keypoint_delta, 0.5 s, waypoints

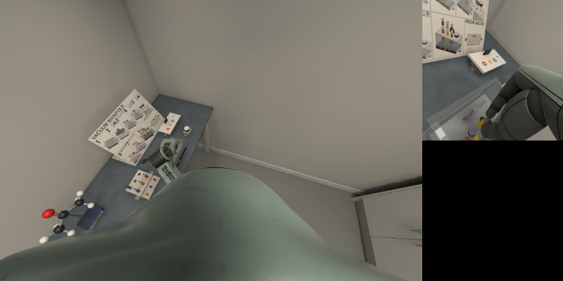R -246 773 381, -1 100 6, -5 -6 100, 3, tips 19 39 148, 22 68 150, 8 54 76, -14 51 67. Base. Camera 1749, 0 86 52, 100 0 0

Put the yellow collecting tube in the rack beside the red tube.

R500523500499499506500499497t502513497i502487495m500500500r500499500 B500500500
